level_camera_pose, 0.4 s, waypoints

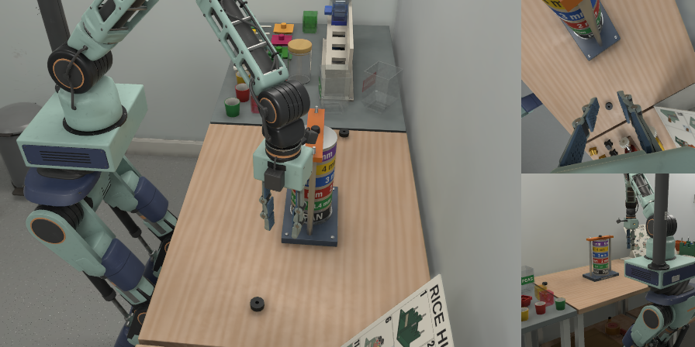R 27 756 762, 0 100 1, 91 0 -41, 44. Base. Camera 934, -1 64 77, 100 2 0
R507689441500600501591500459044 B500500500

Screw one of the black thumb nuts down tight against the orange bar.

R493722423500600500580500440044
